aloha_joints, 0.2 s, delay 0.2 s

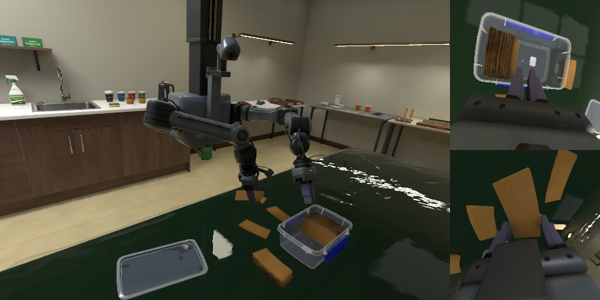R joints 110 31 -113 103 -53 19 -44, 502 -63 99, 2 36 -93, -50 81 30, 60. L joints 97 9 -91 61 -65 -11 -38, 711 8 151, 51 -18 -84, -2 -98 20, 12. Torso joints 273. Base. Camera 1078 -737 606, -71 61 -34, 63 77 6
[1.694, 0.166, -1.595, 1.064, -1.141, -0.191, -0.661, 0.13, 1.926, 0.544, -1.973, 1.790, -0.926, 0.336, -0.769, 0.64, 0.273, 0.000, 0.000, 0.000]

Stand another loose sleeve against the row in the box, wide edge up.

[1.501, 0.564, -1.271, 1.676, -1.099, -0.227, -0.467, 0.13, 1.780, 0.556, -1.805, 1.471, -0.815, 0.515, -0.488, 0.62, 0.272, 0.000, 0.000, 0.001]
